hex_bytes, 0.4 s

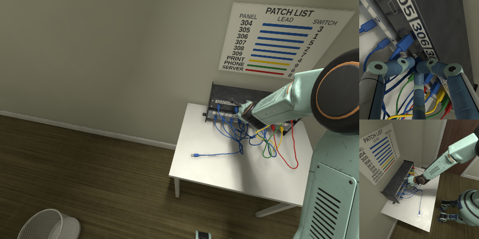R 327 581 512, 26 68 68, 88 -45 12, 10, tips 0 -17 146, 4 2 140, -15 8 147. Base. Camera 758, 0 79 62, 100 0 0

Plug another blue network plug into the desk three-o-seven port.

74E79A7B0800800800E058007F48028648308337E980F807800800800
